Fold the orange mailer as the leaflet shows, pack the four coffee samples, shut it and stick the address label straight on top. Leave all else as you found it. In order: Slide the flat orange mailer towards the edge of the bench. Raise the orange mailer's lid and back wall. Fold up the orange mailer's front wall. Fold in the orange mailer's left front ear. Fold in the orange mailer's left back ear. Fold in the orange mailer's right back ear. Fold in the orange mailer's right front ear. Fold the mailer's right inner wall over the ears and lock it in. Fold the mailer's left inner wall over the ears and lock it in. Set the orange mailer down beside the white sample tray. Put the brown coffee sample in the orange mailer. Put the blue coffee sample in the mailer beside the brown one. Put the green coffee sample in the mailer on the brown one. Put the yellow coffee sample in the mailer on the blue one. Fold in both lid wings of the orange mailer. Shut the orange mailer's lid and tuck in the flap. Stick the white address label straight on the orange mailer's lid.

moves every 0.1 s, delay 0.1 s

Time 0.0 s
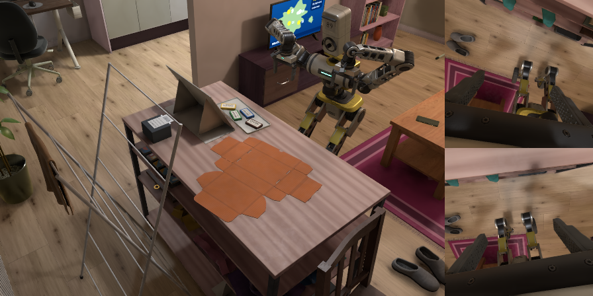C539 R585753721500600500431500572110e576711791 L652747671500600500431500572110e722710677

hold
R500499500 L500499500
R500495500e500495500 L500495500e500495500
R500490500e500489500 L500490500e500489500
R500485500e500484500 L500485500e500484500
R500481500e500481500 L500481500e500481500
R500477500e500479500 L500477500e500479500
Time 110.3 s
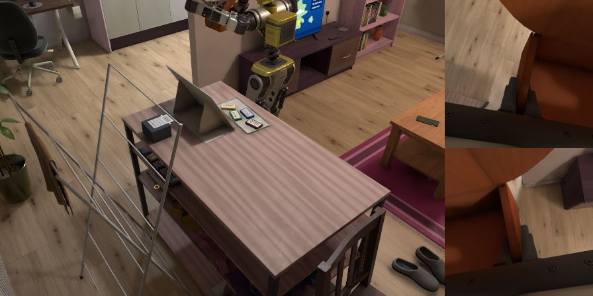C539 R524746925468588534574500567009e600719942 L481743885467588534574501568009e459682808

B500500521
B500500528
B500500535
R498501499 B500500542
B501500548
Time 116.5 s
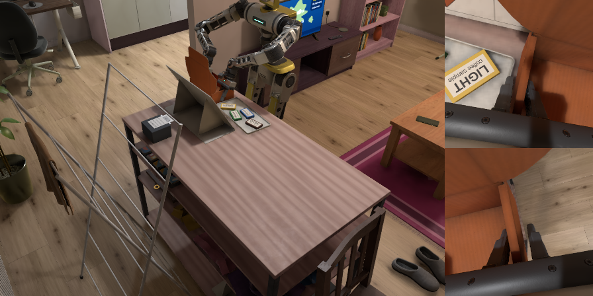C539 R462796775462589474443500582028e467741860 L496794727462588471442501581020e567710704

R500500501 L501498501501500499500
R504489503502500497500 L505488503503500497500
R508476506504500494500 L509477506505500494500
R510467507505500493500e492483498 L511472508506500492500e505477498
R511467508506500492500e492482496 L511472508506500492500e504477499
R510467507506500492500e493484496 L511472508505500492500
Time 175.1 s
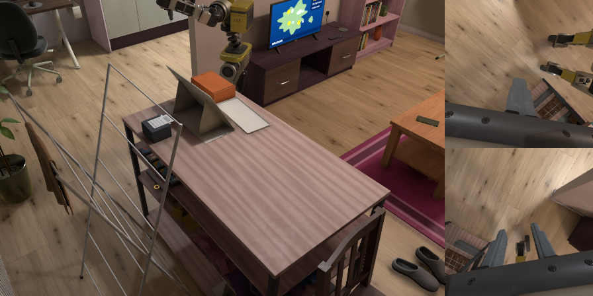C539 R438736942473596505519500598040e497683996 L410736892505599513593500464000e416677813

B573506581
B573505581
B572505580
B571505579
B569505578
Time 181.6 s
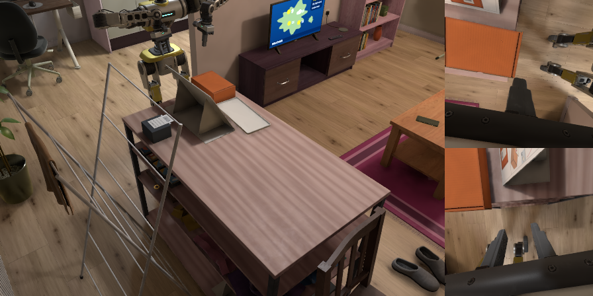C539 R418738757517596476435492424040e337686751 L475737784488599492444500583000e514679852

R469515452483469513500 L517513481
R468515451482467513500e465518512 L519513481500499500500
R469516451482467513500e465518515 L518513481
R473516449481468513500 L518513481
R479517447482469513500 L518513480499499499500
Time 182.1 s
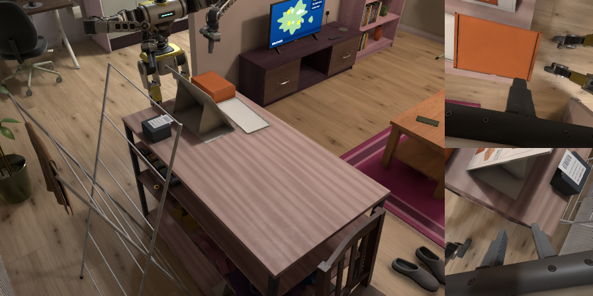C539 R403745733515589457486459410040e322694756 L483744774488599493443499582000e513683847

R489517445484474510500 L519513480499498499500
R500517444486480505500 L518513481
R512517445489486501500 L515511484500499500500
R522516447492491498500e522498485 L511508489
R529515450493493496500e531497481 L506504494
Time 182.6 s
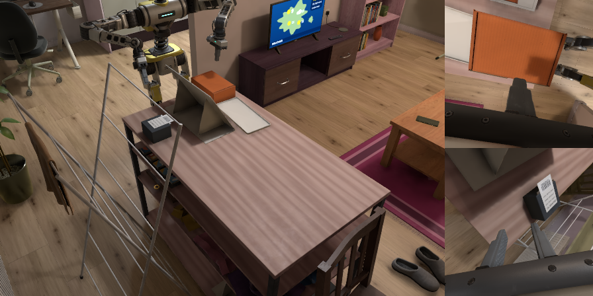C539 R399755703524578442530437428040e318701758 L493750764489599492442500581000e510689839

R534513452492493496500 L502501498
R535513452492493496500
R534513454493494496500
R529511462494495496500
R523507472495496496500
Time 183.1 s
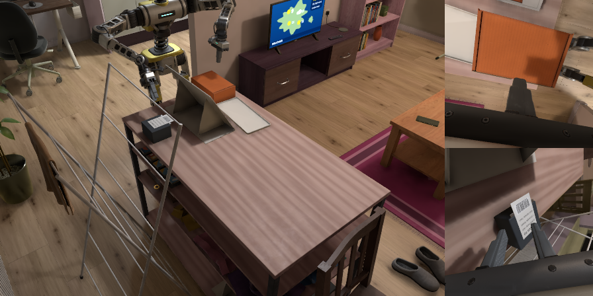C539 R415763677536568437535427441040e337703748 L494751763489599492441500581000e510690838

R514503485
R506500495
hold
hold
hold
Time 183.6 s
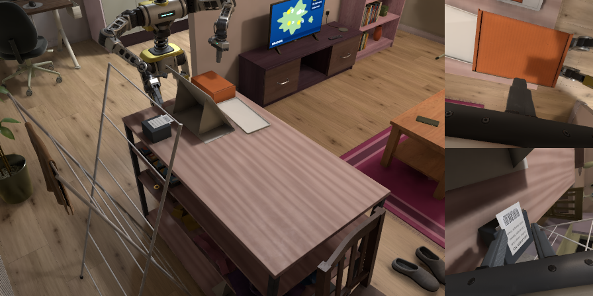C539 R421765669541564435534423446040e345705746 L494751763489599492441500581000e510690838

hold
R501500501
hold
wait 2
R499505507495500497490
R499509514490500494500
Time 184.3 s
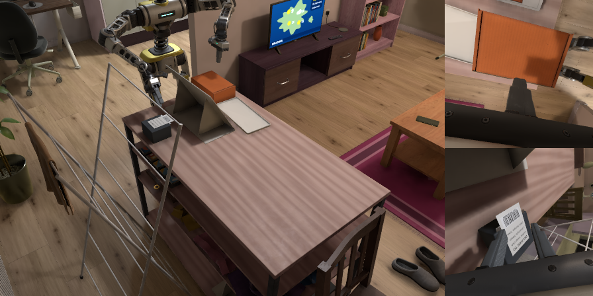C539 R421765669541563434534423446040e343707746 L494751763489599492441500581000e510690838

R499512517487501492500
R499512517485501491500e478540511
R499513514484501490500e482547514
R498513507482501489500e489549516
R499513501481500489500
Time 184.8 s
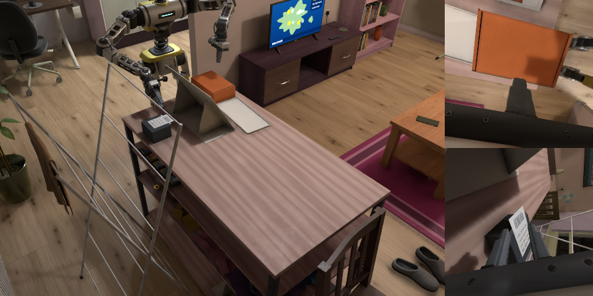C539 R421771677547541422521409465030e335723751 L494751763489599492441500581000e510690838

R501515498481500489500
R503514494482500489500
R509511487489499493500
R514507480496499498500
R513503479
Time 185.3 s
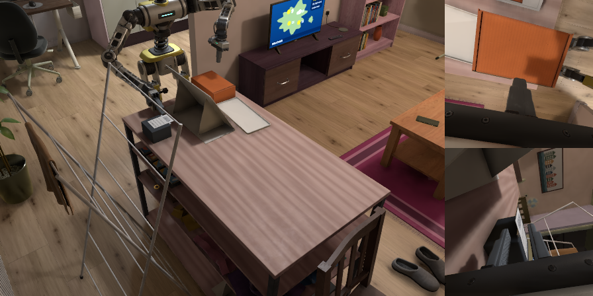C539 R422779675552506415503400494030e339743757 L494751763489599492441500581000e510690838

R510502483499500500500
R507501488
R505500492500500500470
R503499495
hold
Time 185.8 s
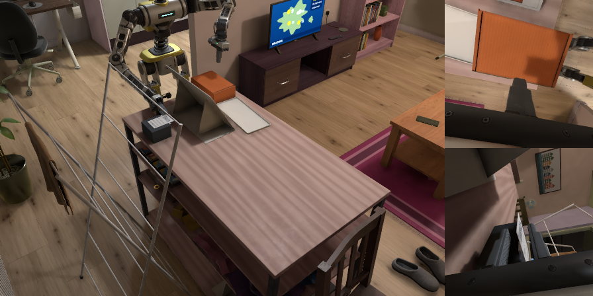C539 R427780666552505415503400496019e349746756 L494751763489599492441500581000e510690838

hold
hold
hold
R504494503
R508487505
R512481508
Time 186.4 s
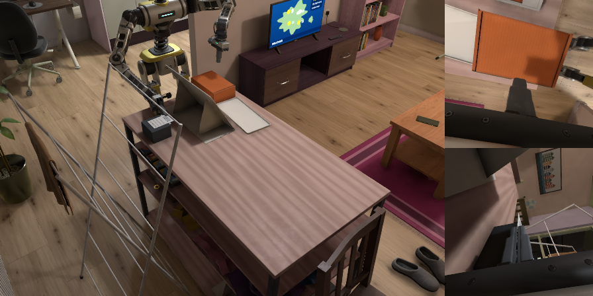C539 R427779666551505414503400496000e349745755 L494751762489599492441500581000e510690838

R508475507
R502472512e484485495
R495472520e476483497
R484479531500499500500e466485503
R475488540e459487509
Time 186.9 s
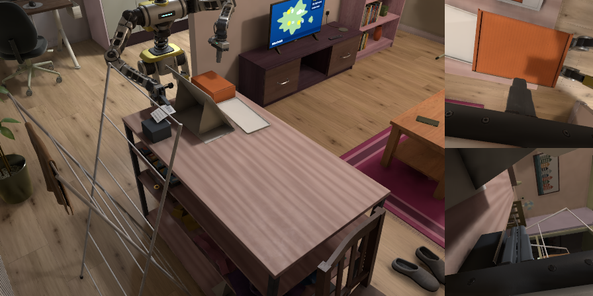C539 R429764675552505415503400496000e338737754 L494751763489599492441500581000e510690838

R470495543499498500500e458488513
R469497544499497499500e460486515
R468498543499497499500
R468499543
R469500544500498499500
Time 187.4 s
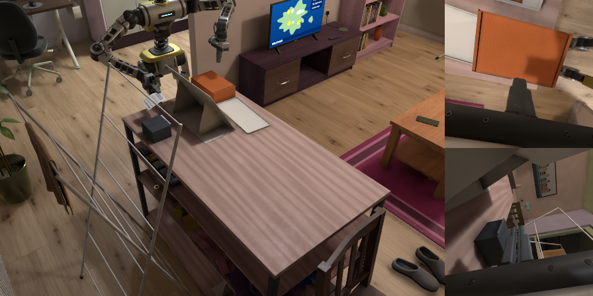C539 R414762696555505417503400496000e320731761 L494751763489599492441500581000e510690838

R470500545500497499500
R475500547499497500500
R483500549499497500500
R497501550499498499500
R511501549
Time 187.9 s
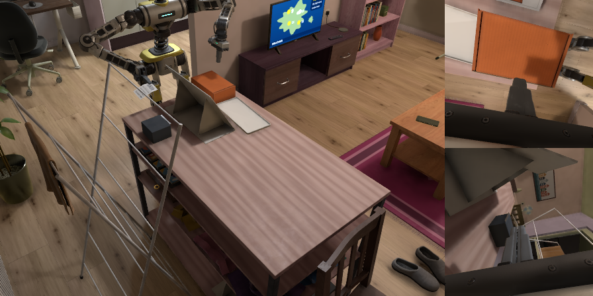C539 R400762721558504419503400497000e306721769 L494751763489599492441500581000e510690838

R526502545500499499500
R536502540500499500500e525538490
R541502536500499500500
R543502533
R543503532500499500500
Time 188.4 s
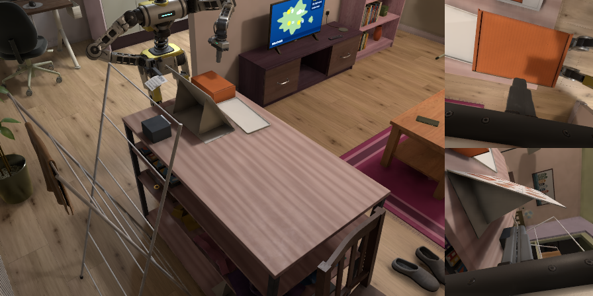C539 R414762745560504420502400497000e316737767 L494751763489599492441500581000e510690838

R543502533
R543502533500499500500e549539506
R543502532e551533509
R545502531500499500500e552529513
R546503529500499500500e552525516
